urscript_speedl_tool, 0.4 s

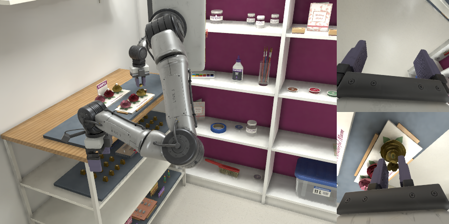R -177 643 1648, 0 100 0, 94 0 35, 23. L -258 630 917, 0 100 0, 10 0 100, 94. Base. Camera 742, -2 45 89, 100 4 0

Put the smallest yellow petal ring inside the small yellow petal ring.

speedl(in_tool([0.000, -0.001, 0.010, 0.00, 0.00, 0.02]), a=5) # right
rq_move(196) # right
speedl(in_tool([0.000, 0.000, 0.000, 0.00, 0.00, 0.00]), a=5) # left
rq_move(0) # left
set_base([0.000, 0.000, 0.000])
